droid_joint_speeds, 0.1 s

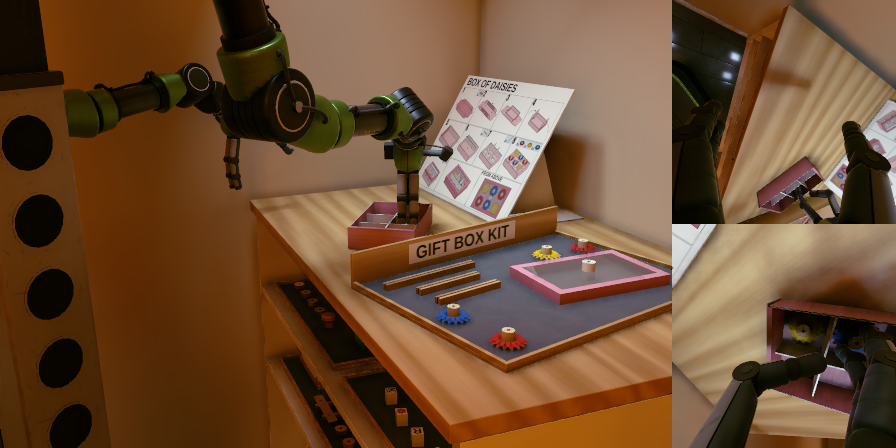R joints 5 10 77 41 -43 128, 640 -198 50, 26 13 -96, -85 -44 -29, 31, tips 0 27 115, 12 85 141, -12 65 147. L joints -5 -4 101 23 -39 157, 573 130 109, 33 -17 -93, 88 -29 37, 126, tips 0 75 146, 12 -74 147, -12 -74 147. Torso joints 720. Base. Camera -574 -872 413, 78 55 -28, 57 -82 -3

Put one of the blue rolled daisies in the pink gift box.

[-0.01, 0.00, -0.01, 0.00, 0.01, 0.00, 0.75, 0.000, 0.000, 0.000, 0.000, 0.000, 0.000, 0.000, 0.000, 0.000, 0.00, 0.00, 0.00, 0.00, 0.00, 0.00, 0.00, 0.000, 0.000, 0.000, 0.000, 0.000, 0.000, 0.000, 0.000, 0.000, 0.000, 0.000, 0.000, 0.00]
